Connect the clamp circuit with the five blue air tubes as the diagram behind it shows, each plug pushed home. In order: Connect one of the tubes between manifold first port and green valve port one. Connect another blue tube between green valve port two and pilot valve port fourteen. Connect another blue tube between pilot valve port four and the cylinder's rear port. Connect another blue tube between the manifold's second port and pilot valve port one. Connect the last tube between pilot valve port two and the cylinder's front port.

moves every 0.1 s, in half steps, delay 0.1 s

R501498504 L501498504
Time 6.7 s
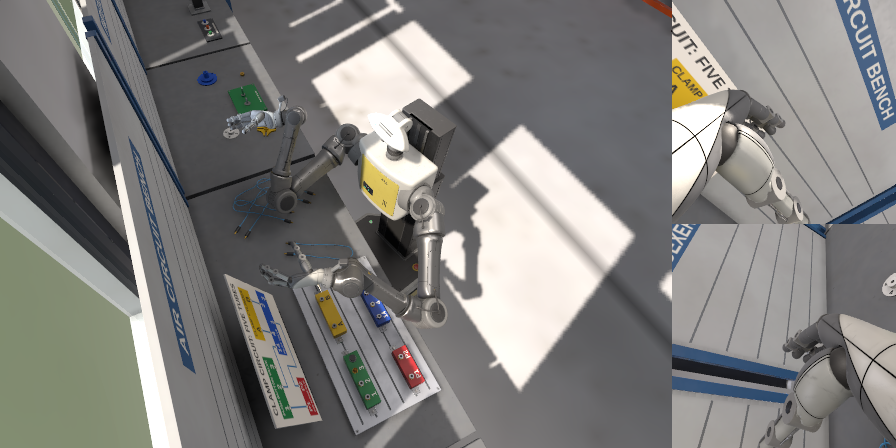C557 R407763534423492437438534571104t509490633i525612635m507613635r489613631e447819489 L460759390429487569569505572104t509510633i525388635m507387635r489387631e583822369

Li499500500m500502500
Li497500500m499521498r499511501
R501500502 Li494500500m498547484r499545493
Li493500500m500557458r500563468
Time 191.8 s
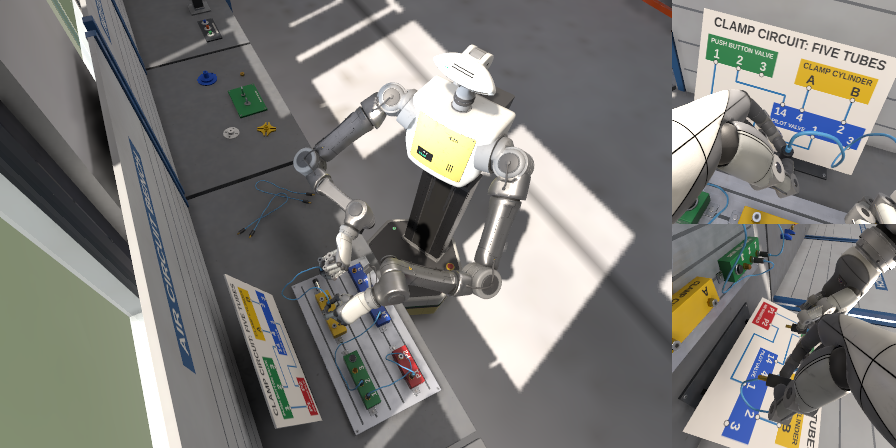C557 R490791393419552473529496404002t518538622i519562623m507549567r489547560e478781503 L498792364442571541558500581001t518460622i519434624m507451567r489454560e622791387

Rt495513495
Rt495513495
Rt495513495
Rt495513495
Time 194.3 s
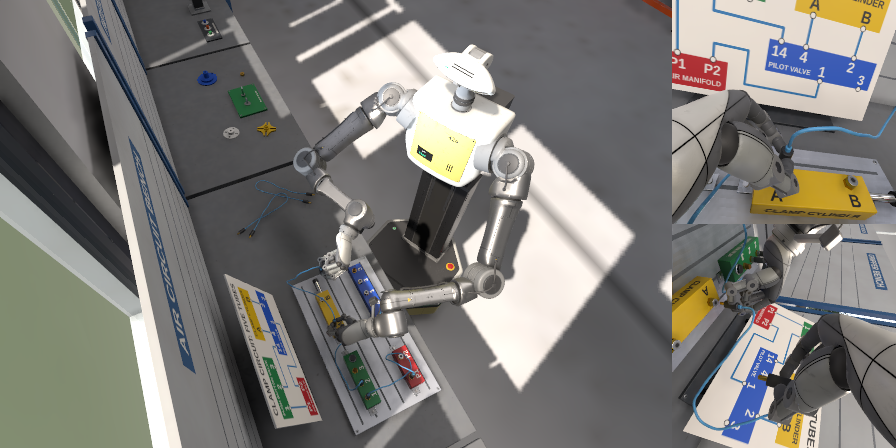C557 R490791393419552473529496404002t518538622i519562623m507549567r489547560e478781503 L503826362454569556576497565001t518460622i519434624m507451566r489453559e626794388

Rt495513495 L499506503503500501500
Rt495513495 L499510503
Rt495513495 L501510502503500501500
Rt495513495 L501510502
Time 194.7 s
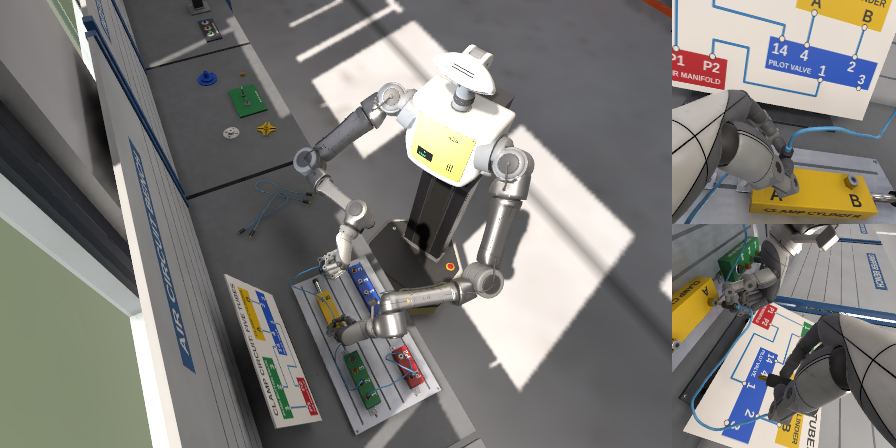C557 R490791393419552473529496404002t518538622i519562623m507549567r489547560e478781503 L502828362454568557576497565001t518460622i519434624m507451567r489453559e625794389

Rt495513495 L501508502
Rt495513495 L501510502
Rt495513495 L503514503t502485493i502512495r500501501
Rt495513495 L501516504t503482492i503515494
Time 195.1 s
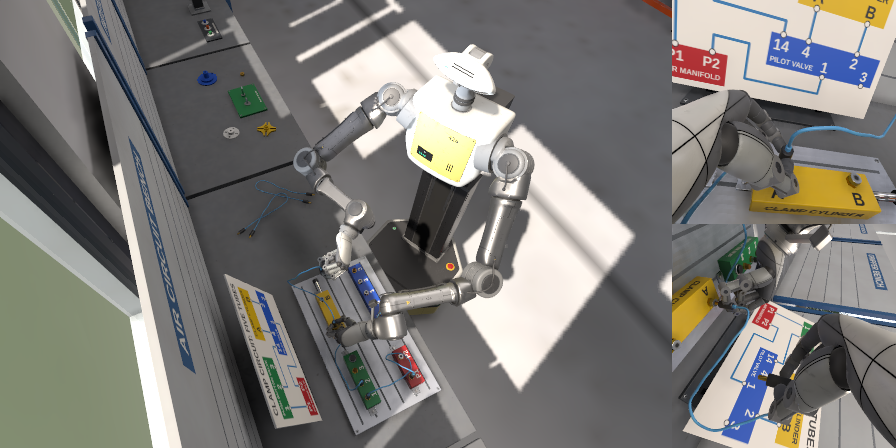C557 R490791393419552473529496404002t518538622i519562623m507549567r489547560e478781503 L502830362453568557576497565001t518460621i519434623m507451567r489453559e625795389

Rt495513495 L499518503t503480490i503517492
Rt495513495 Lt504477489i503520490
Rt495513495 L503510501t504475487i503522488
Rt495513495 Lt504472486i504524487
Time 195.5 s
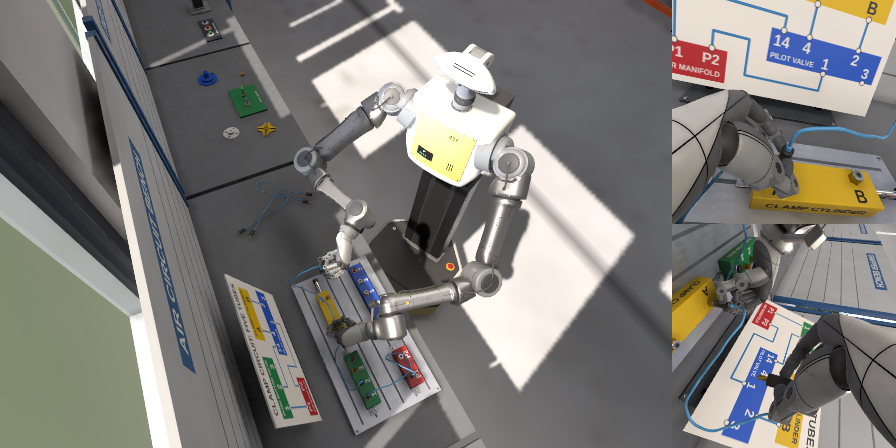C557 R490791393419552473529496404002t518538622i519562623m507549567r489547560e478781503 L502831362453568557576497565001t518460621i519435623m507451567r489454560e624795390

Rt495513495 Lt504472485
Rt495513495 L501506502t504472485
Rt495513495 L501502502t505472485
Rt495513495 L501500502t504472485
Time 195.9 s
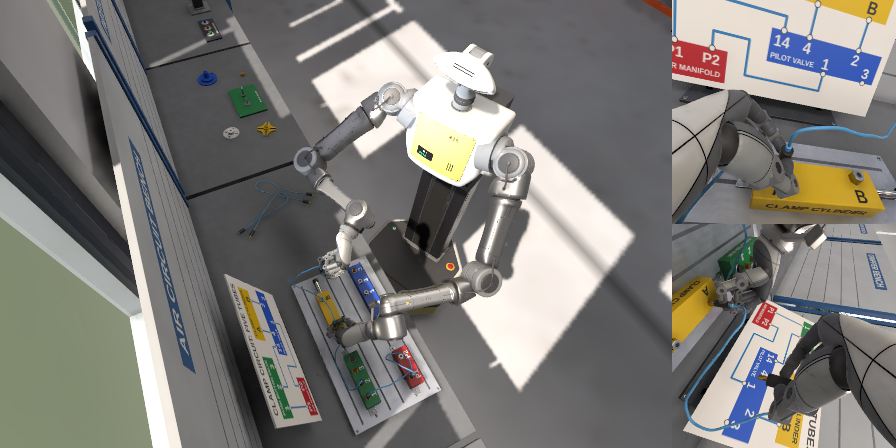C557 R490791393419552473529496404002t518538622i519562623m507549567r489547560e478781503 L502831362453568557576497565001t518460621i519435623m507451567r489454560e624795390

Rt495513495 Lt504472485
Rt495513495 Lt504472485
Rt495513495 Lt505472485
Rt495513495 Lt504473486i504522488
Rt495513495 Lt502486494i502512495
Rt495513495 L501500502t500501500i500501500
Rt495513495 L499498503i500499500
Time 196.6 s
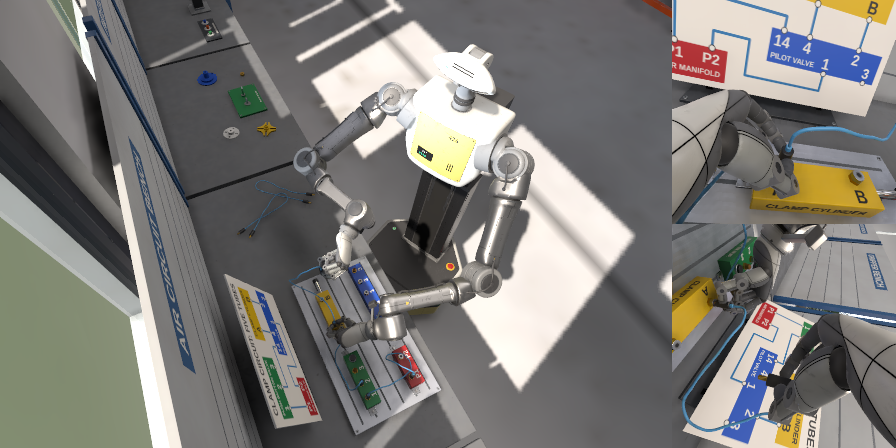C557 R490791393419552473529496404002t518538622i519562623m507549567r489547560e478781503 L502831362454568557576497565001t518460621i519435623m507451567r489454560e624795390

Rt495513495 L501498502t500501500
Rt495513495 L501490502498500501500i500499500
Rt495513495 L501478502496500500500t500501500i500498500
Rt495513495 L499470503494500500500t499504500i499496500
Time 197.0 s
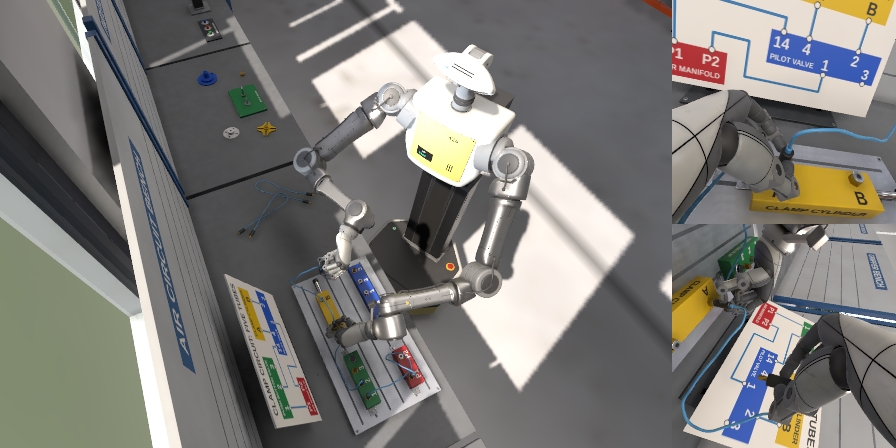C557 R490791393419552473529496404002t518538622i519562623m507549567r489547560e478781503 L502829361454568556576497565005t518463622i519433623m507451567r489454560e625795389

Rt495513495 L499468503494500500500
Rt495513495 L499476503496500501500t499504500i499499500m500501502r500501502
Rt495513495 L501486502m500502507r500502505
Rt495513495 Lm500502508r500503507
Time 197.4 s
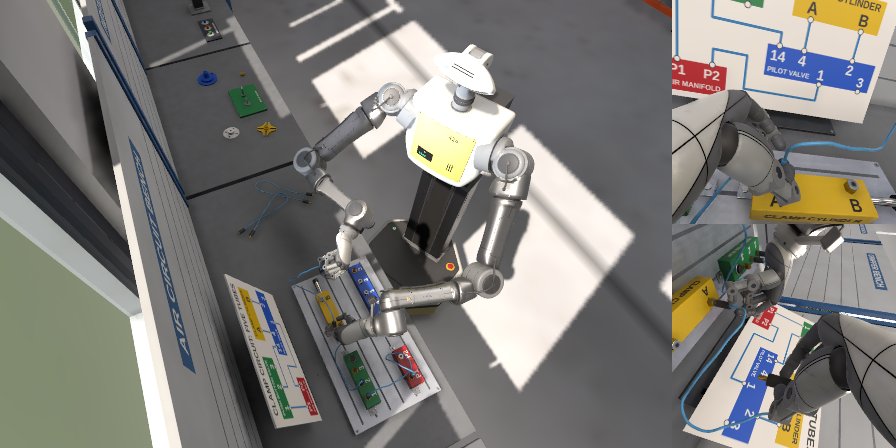C557 R490791393419552473529496404002t518538622i519562623m507549567r489547560e478781503 L502825361453570554576500565010t517467622i518430623m507452570r489455562e625794388

Rt495513495 Lm500501508r500502507
Rt495513495 L501498502m500500507r500501506
Rt495513495 Lt500497500i500503500r500500504
Rt495513495 L498500501t501496500i501505500
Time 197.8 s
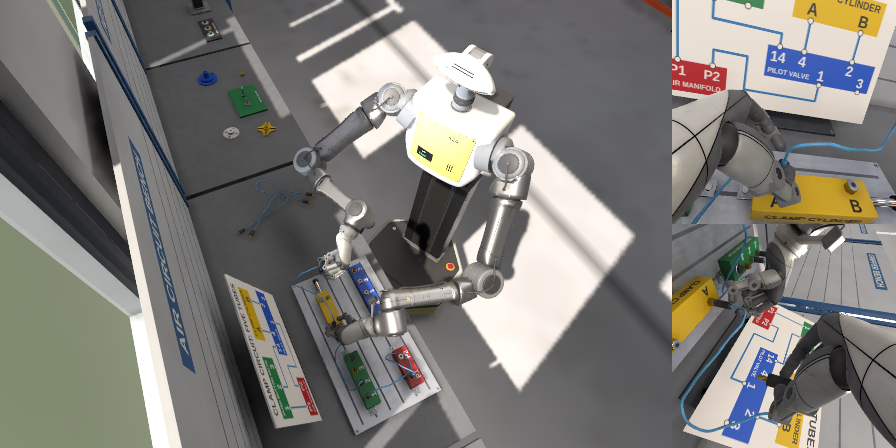C557 R490791393419552473529496404002t518538622i519562623m507549567r489547560e478781503 L502825361453570554576500565009t517467622i518431624m507454580r489457571e625794388

Rt495513495
Rt495513495 L499500503t501496500i501505500
Rt495513495 Lt500496500i500505500
Rt495513495 Li500505500
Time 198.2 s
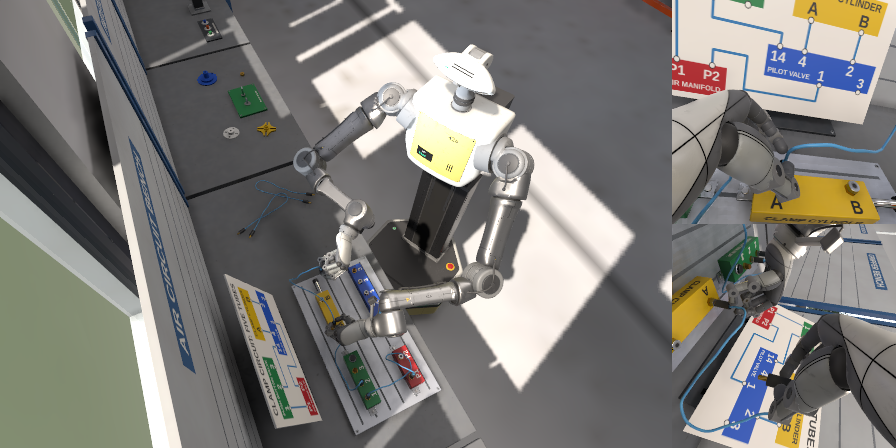C557 R490791393419552473529496404002t518538622i519562623m507549567r489547560e478781503 L501825361453570554576500565001t518462622i519437624m507453580r489457571e625794388

Rt495513495 Lt500496500i500505500
Rt495513495 L501500502t501496501i501505500
Rt495513495 L501502502i501505500
Rt495513495 L503506503t500501500i501505499
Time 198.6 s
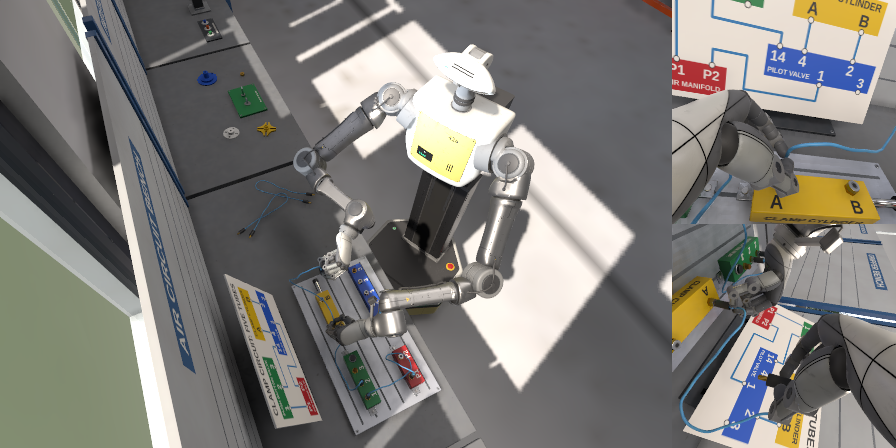C557 R490791393419552473529496404002t518538622i519562623m507549567r489547560e478781503 L501825361453570554576500565000t518459623i520441625m507453580r489457571e625794388

Rt495513495 L503512503i501506498
Rt495513495 L503516503t501493498i501506497m500500499r500500499
Rt495513495 L503522503t501492498m500500498r500500498
Rt495513495 L503532503m500500497
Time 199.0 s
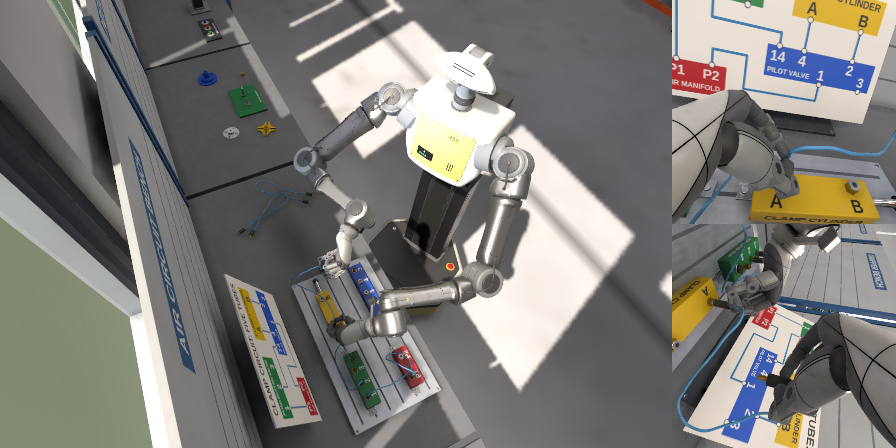C557 R490791393419552473529496404002t518538622i519562623m507549567r489547560e478781503 L501826361453569554576501565000t518460622i520443624m507453579r489457570e624794389

Rt495513495 L503538501t501492498i501506497r500499498
Rt495513495 L501536502t501491498m500500498r500499498
Rt495513495 L501536504t501490498i501507497m500500498
Rt495513495
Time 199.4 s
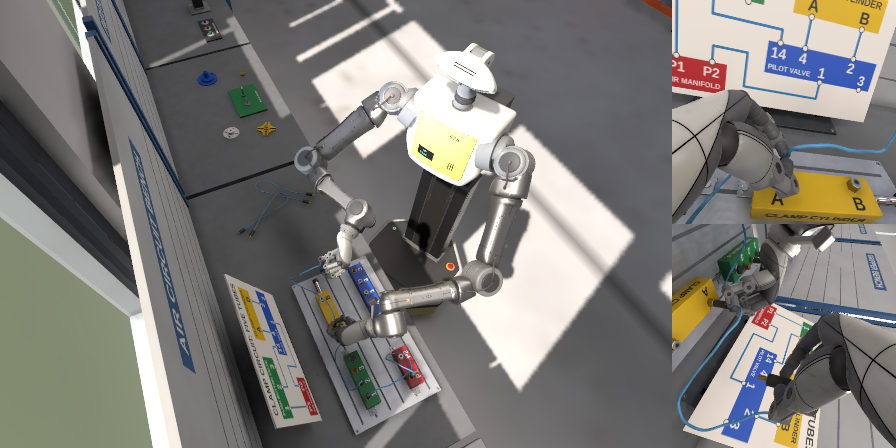C557 R491791394419552473529496404002t518538622i519562623m507549567r489547560e478781503 L502827361452569554576501565000t518460621i521443623m507453577r489456568e624794389

Rt495513495 L501532502t501489498i501509496m500500498r500500499
Rt495513495 L501524502
Rt495513495 L501516502t501487498i500510496r500500498
Rt495513495 L501508502t501487497i500511495
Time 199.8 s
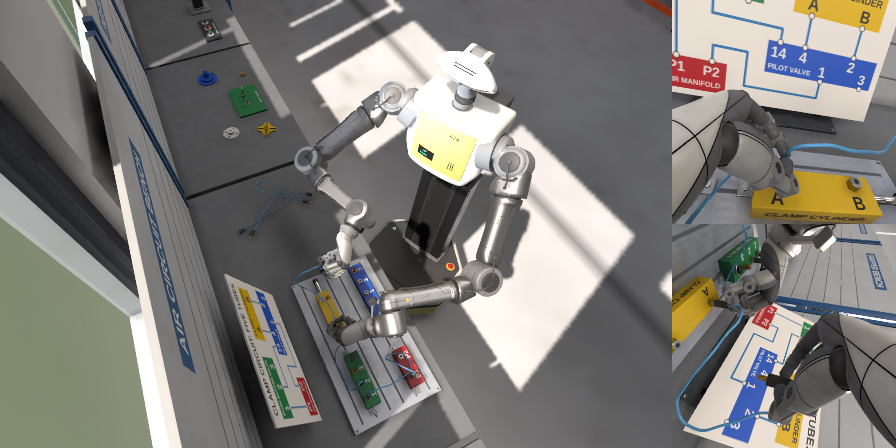C557 R490791393419552473529496404002t518538622i519562623m507549567r489547560e478781503 L501827361453569554576500566000t518460621i520443623m507453575r489456567e624794389

Rt495513495 L501506502t502486496i502512494m500500499
Rt495513495 L501506504t502485495
Rt495513495 Lt502484495i503513493
Rt495513495 Lt502484495i500513493m500499499r500499499
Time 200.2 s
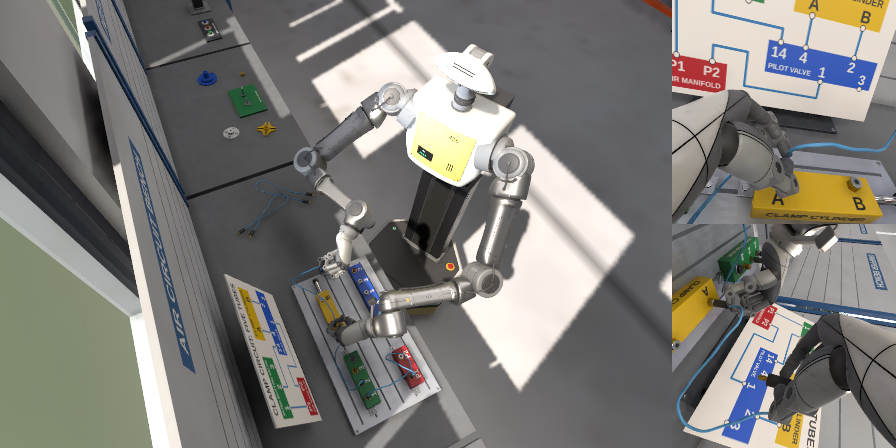C557 R490791393419552473529496404002t518538622i519562623m507549567r489547560e478781503 L502827361453570554576500565000t518460622i521443623m507453574r489456566e625795389

Rt495513495 Lt502483494i502514492
Rt495513495 Lt502482493i503515491
Rt495513495 Lt502481493m500500499r500500499
Rt495513495 Lt502480492i503516490
Rt495513495 Lt502480492i503517490
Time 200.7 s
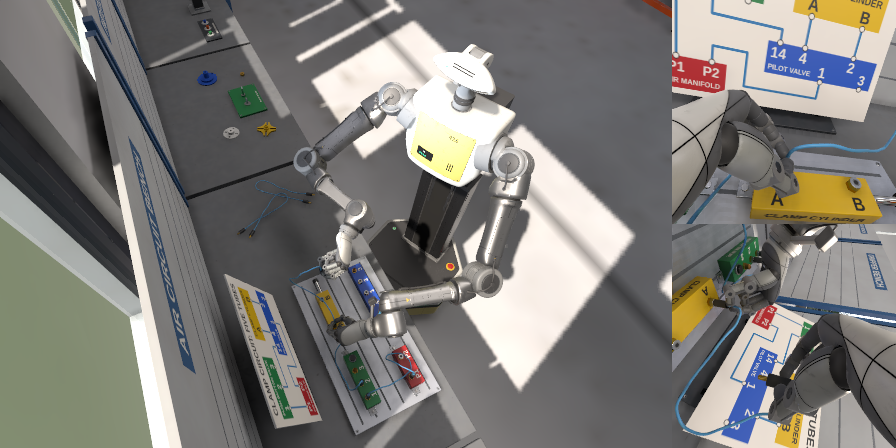C557 R490791393419552473529496404002t518538622i519562623m507549567r489547560e478781503 L502827361453570554576500565000t518459622i520443623m507452572r489455564e625795389

Rt495513495 Lt502480492i503518489m500500499r500500499
R506502500500496500500t495513495 L501504502t502483493i502514491m500500501r500500501
R518506497500492500500t495513495 L500498500t500495497i500502496m500501503r500501503
R538516494500482500500t495513495 L498496501t498508500i498489500m500502505r500501506
R562526489498472501500t495513495 Lt498512500i497485500m500502505r500501506
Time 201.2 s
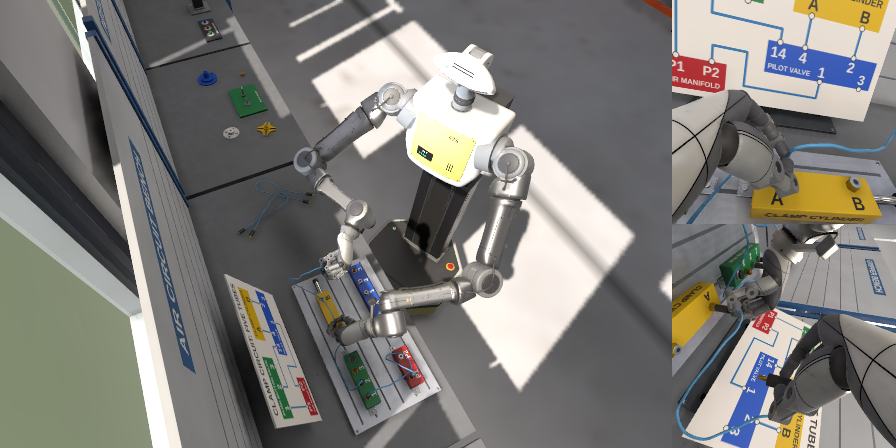C557 R494793392421552468535496406002t518538622i519562623m507549567r489547560e479781503 L501827361453570554576500565000t518461622i519441622m507454575r489456567e624794389

R582536485499462503500t495513495 Lt498512501i498485502
R599546483499456503500t495513495 L503496503t499506500i499493500m500500502
R606554481498450501500t496516493i503485492 L505494502i500499500m500498503
R605562479498448501500t496519492i503483490e510512498 L506492498
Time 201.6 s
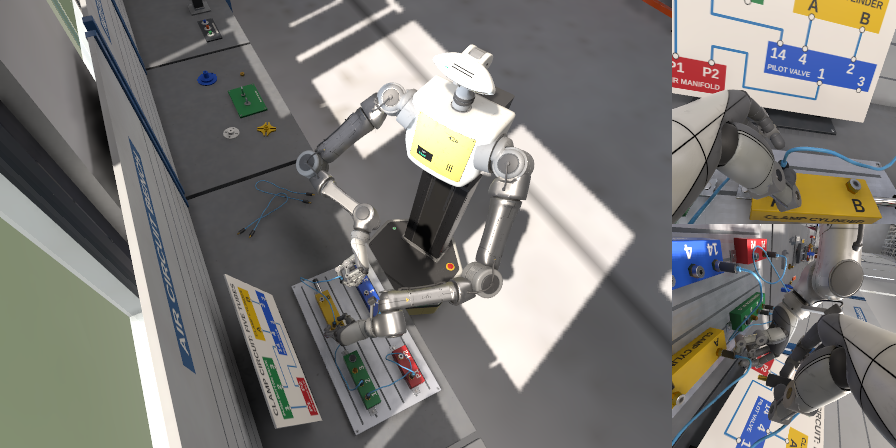C557 R513802387433551446561496421002t518538622i519562623m507549567r489547560e482786503 L501826361453570554576500565015t516471622i518427623m507454579r489456571e625794389

R593570481500450500500t497521490i504480488e510512498 L512484491498502501500t500499500
R583574483500452500500t497524489i502479487e515518499 L523472481497506497500
R568572487499460498500t498526487i500478486e519524499 L539458468491512493500
R552564491497470499500t498528487i503476485e521524498 L554444458485520489500
